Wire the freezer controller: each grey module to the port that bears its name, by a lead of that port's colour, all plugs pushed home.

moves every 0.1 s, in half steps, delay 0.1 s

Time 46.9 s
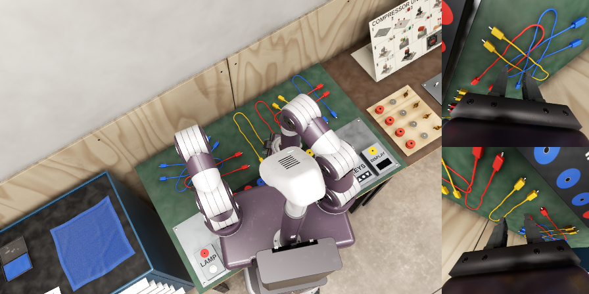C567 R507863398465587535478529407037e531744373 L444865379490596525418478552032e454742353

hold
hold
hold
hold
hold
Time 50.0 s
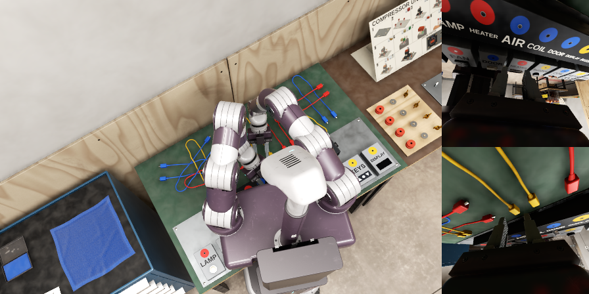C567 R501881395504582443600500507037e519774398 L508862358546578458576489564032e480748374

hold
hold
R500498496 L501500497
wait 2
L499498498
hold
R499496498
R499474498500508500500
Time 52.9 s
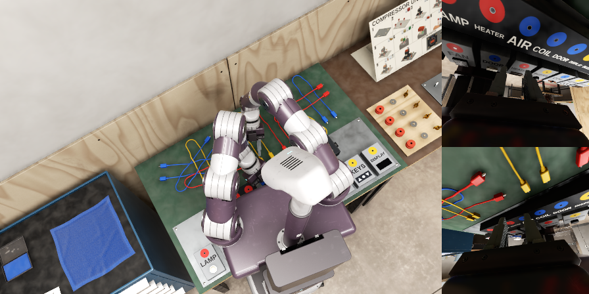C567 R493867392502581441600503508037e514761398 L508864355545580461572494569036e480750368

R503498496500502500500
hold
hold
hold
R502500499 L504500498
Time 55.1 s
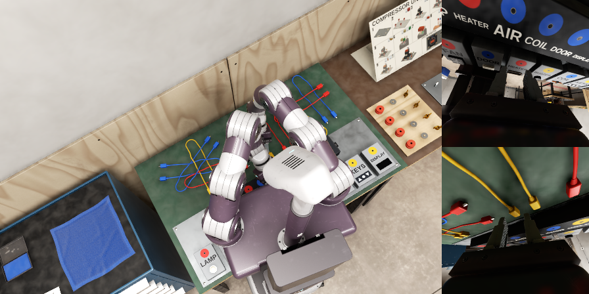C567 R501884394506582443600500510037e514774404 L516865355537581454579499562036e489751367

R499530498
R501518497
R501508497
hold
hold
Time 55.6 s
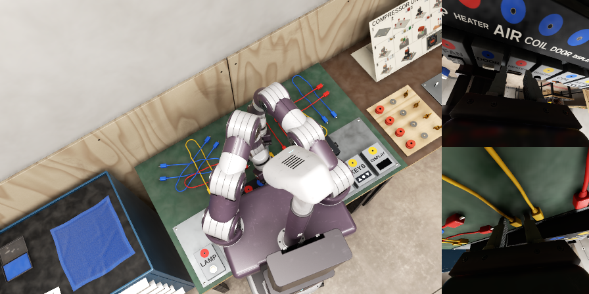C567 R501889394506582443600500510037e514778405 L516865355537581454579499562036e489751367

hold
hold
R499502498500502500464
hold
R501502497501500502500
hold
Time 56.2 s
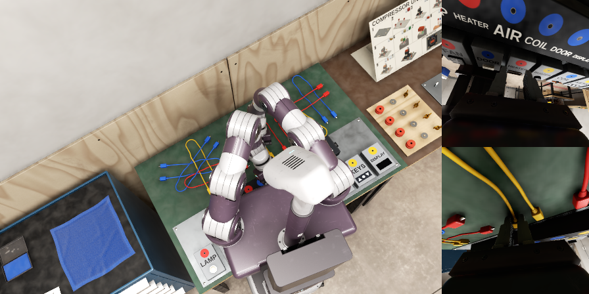C567 R501889394505582442600500509015e514778405 L516865355537581454579499562036e489751367

R501494497
R500480496 L499498498501500502500
R500456491505502502500 L485498497500496504500
R500430479511504503500 L458498493497492511500
R502416462512504505500 L428498493496484514500
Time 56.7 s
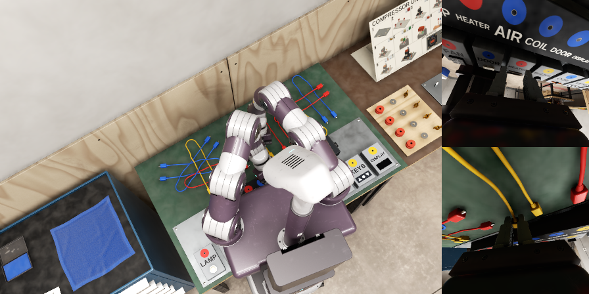C567 R501883393504584445600501508015e515768402 L514865355536582455577501563036e487750367

R506412447506504506500 L401496494495478512500
R510418431499504512500 L391496504496474509500
R518426415496508518500 L395498525499474510500
R529442407498506517500 L424500552497480511500
R542462409503498510500 L464504581494492510500
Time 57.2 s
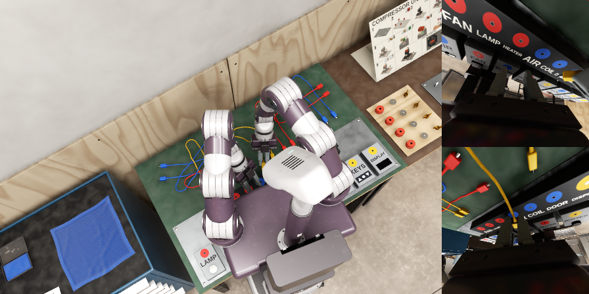C567 R503864379493586449599510503015e521748391 L490864357538583459564509577036e469748369

R547480418506492494500 L501508599489504506500
R543498432505486479500 L529512605486514503500
R535510443499490469500 L551520602493518499500
R531516452493504461500 L567532598511516494500
R527518461490512465500 L575544589520514487500
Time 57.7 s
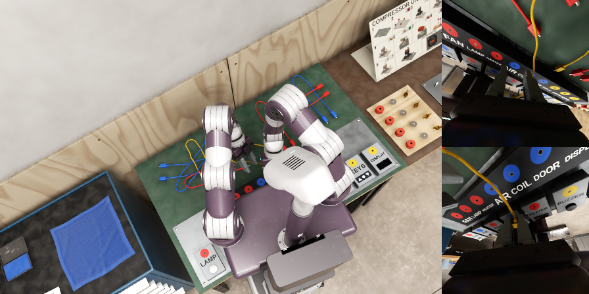C567 R514860358507587451600497509015e518742379 L493867384532581451568517572036e474762380

R521518468490512481500 L580554577521516484500
R513514477491506496500 L570552558515518485500
R507510487494500506500 L552542538507518487500
R502506495498496508500 L531528520502512492500
hold
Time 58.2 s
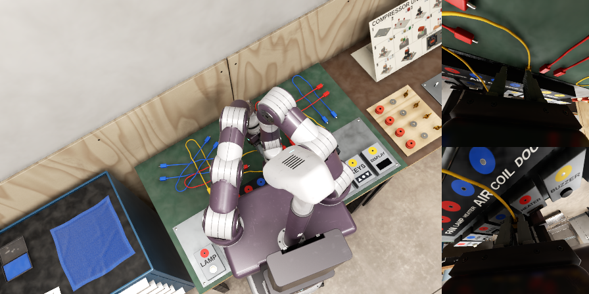C567 R518864353513582444599487504015e514748382 L509879400534583455578502562036e482776385

R498498496501500502500 L503502501
hold
hold
hold
hold
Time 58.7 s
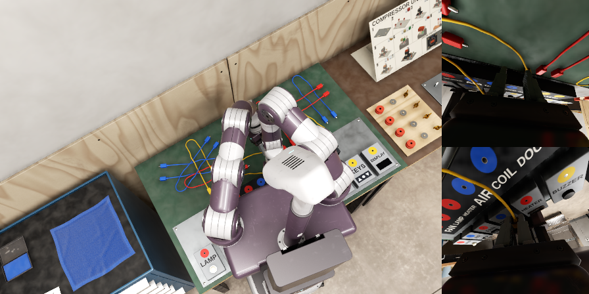C567 R518864352512582444599489505015e515748382 L510880401534582455579500561036e483778386

hold
hold
hold
hold
hold
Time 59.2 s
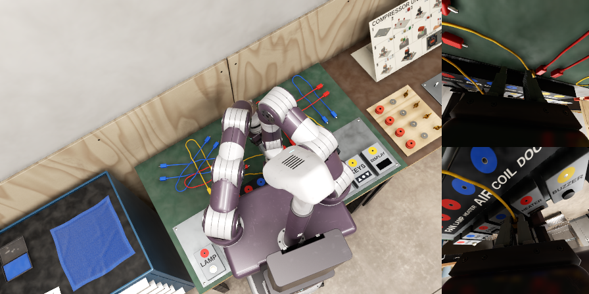C567 R518864353512582444599489505015e515748382 L510880401534582455579500561036e483778386

hold
hold
R488480511494514506500 L489476513512508493540
R475458525489530508500 L476452531526516486540
R466434539482544512500 L463428545542522477540
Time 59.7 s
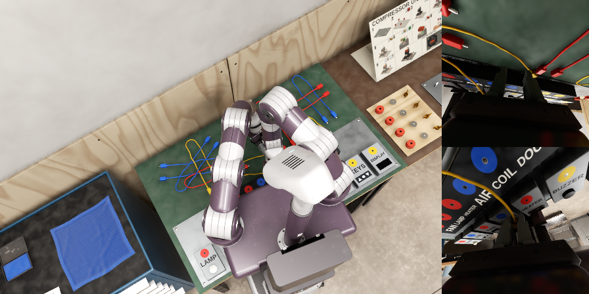C567 R517863353508581443600490501015e516747383 L509879402535583457581497559044e482776385

R460412544475550513500 L452414551552530474519
R460392544472548515500 L448408546558534473500
R464380542469544519500 L447412537560538472500
R468376542470540521500 L450426520559538475500
R470374546474538523500 L450434509558538478500
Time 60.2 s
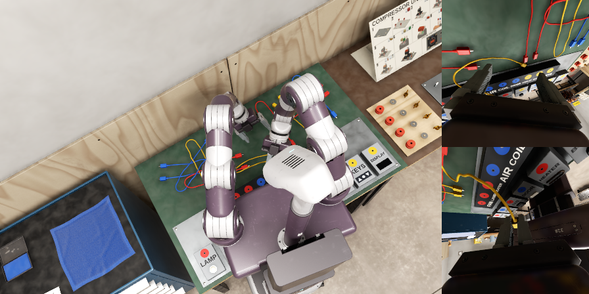C567 R507836366469564430591500459015e538733383 L496856415549587489587454519094e466752374

R471376547477536524500 L453444498558538480500
R472376549478534523500 L454448491559538479500
R474376553480534522500 L456450485562536480500
R476378556480532522500 L457450480564534479500
R477378558478532523500 L461452473566534478500
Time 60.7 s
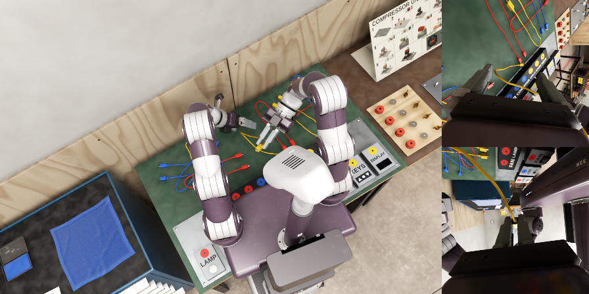C567 R500807379439545435575505434015e547727376 L485843414563576513576443468094e456744365

R477376558478534526500 L465452469566534478500
R477376558478534526500 L470454466567532477500
R479376559478532528500 L472452461572530477500
R484376559478532528500 L473452458572528477500
R486382555479530525500 L473454458570524478500
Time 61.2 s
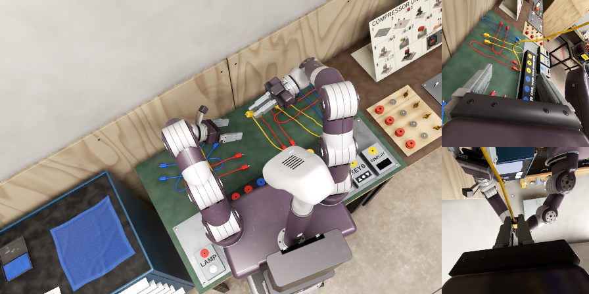C567 R494775395415519450551504414015e552723369 L475830406582547532550467420094e443743357

R490406544484524520500 L479464466556520481500
R494432531490516515500e505498493 L487476475538514486500e467518506
R497444515494508510500e502494487 L495488487520508494500
R500446504
R503450496
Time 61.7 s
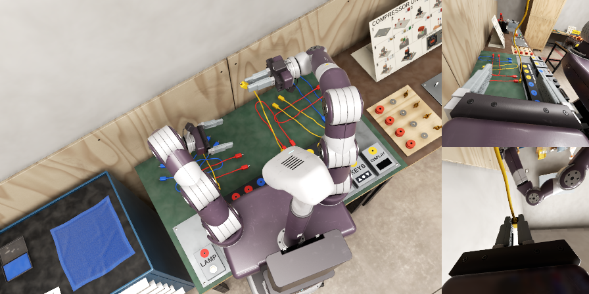C567 R492752405406500465535500406015e554721364 L470822399592521534535500406094e434748356

R504452495
R503456496
R501458497
R499460498
R501462497
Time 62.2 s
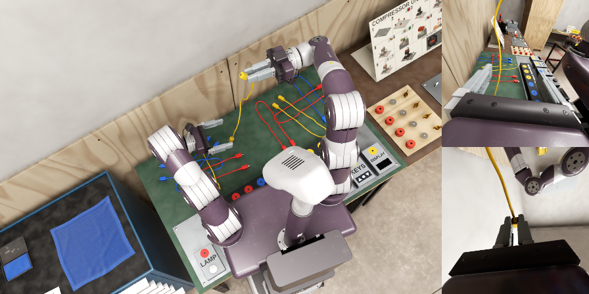C567 R492740405406500465535500406015e554720360 L470822398592521534534500406094e434748356

R501466497
R503470496
R503482496
hold
hold
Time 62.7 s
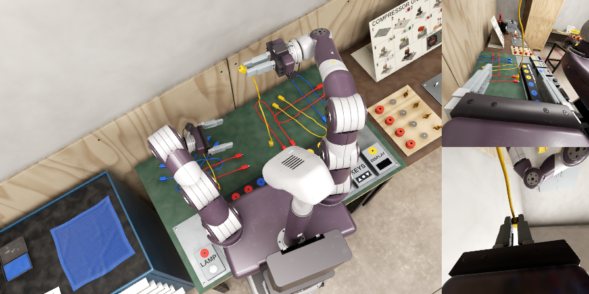C567 R492734405406500465535500406015e555719358 L470822398592521534534500406094e434748356

hold
hold
R501498497
hold
hold
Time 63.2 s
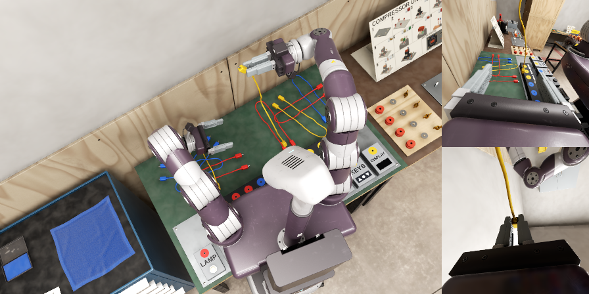C567 R492734405406499465535500406015e555719358 L470822398592521534534500406094e434748356

hold
hold
hold
hold
hold
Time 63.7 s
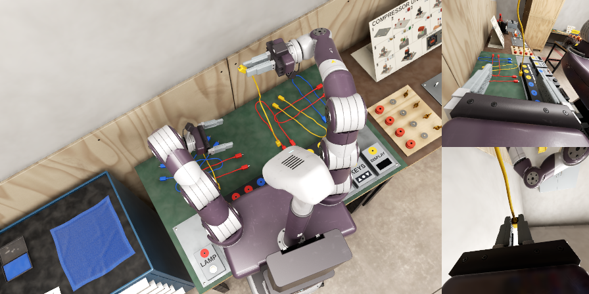C567 R492734405406499465535500406015e555719358 L470822398592521534534500406094e434748356

hold
hold
hold
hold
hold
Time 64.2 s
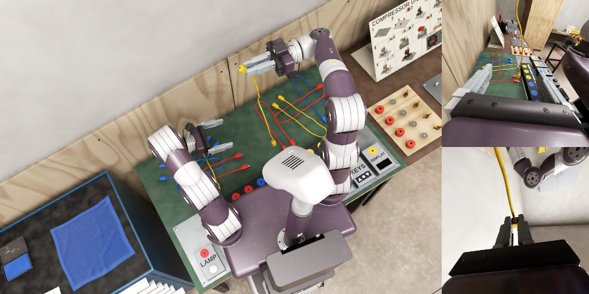C567 R492734405406499465535500406015e555719358 L470822398592521534534500406094e434748356

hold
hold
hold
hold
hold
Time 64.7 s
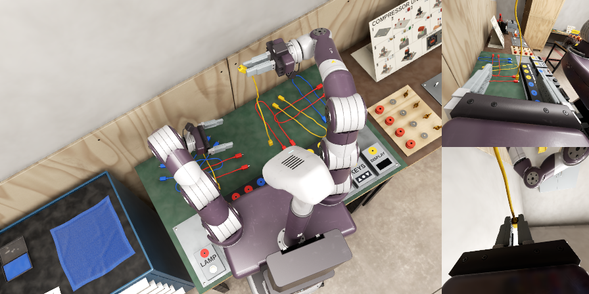C567 R492734405406499465535500406015e555719358 L470822398592521534534500406094e434748356

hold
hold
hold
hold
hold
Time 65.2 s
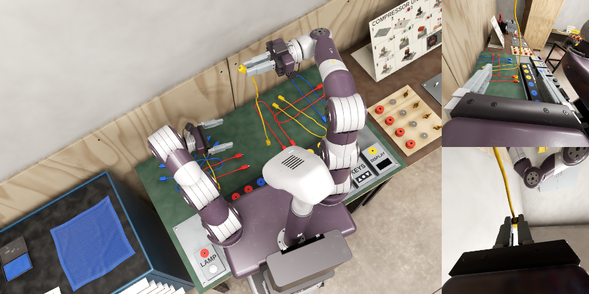C567 R492734405406499465535500406015e555719358 L470822398592521534534500406094e434748356

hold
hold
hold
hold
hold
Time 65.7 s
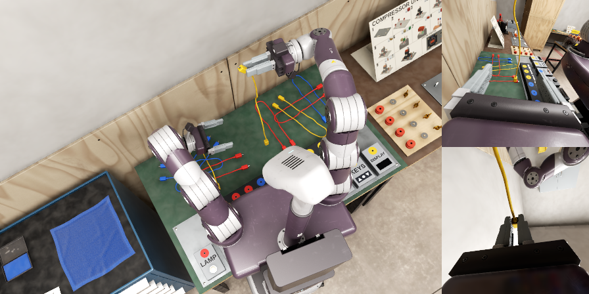C567 R492734405406499465535500406015e555719358 L470822398592521534534500406094e434748356

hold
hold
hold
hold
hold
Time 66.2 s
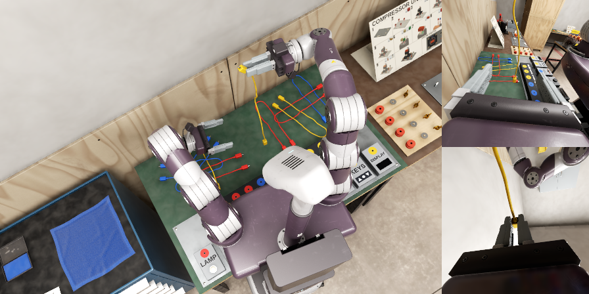C567 R492734405406499465535500406015e555719358 L470822398592521534534500406094e434748356

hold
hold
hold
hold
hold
